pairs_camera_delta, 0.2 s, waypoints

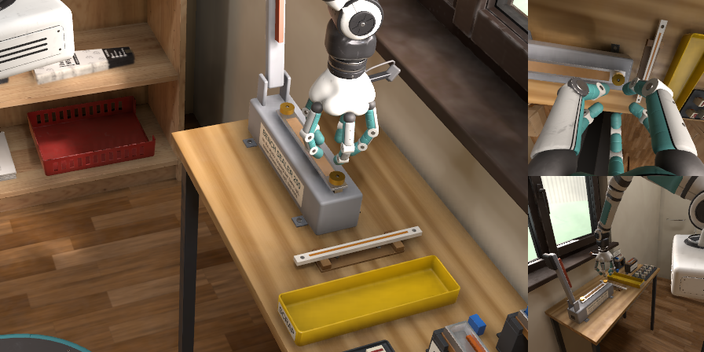R 116 -51 1463, -8 77 63, -40 56 -73, 44, tips 0 -30 147, 28 -9 146, 18 24 146, -18 24 146, -28 -9 146. Base. Camera 1051, 7 -77 -63

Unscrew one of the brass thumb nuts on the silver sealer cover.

position x=+1 y=+3 z=+3 rotation rx=-0.3 ry=+3.0 rz=+2.6 grip=-1 thumb thumb_x=+0 thumb_y=+0 thumb_z=+0 index index_x=+0 index_y=+0 index_z=+0 middle middle_x=+0 middle_y=+0 middle_z=+0 ring ring_x=+0 ring_y=+0 ring_z=+0 little little_x=+0 little_y=+0 little_z=+0 | base forward=+0 left=+0 turn_left=+0.0
